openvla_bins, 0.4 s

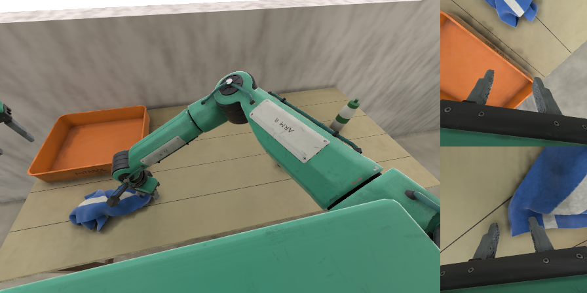R -273 186 652, 0 62 78, -96 -22 18, 46. L -564 -8 457, 0 61 79, -76 52 -40, 60. Base. Head -12 52. Camera 657, 0 -61 -79

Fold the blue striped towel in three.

128 130 130 128 128 128 108 128 128 128 128 128 128 140 128 128 128 128 128
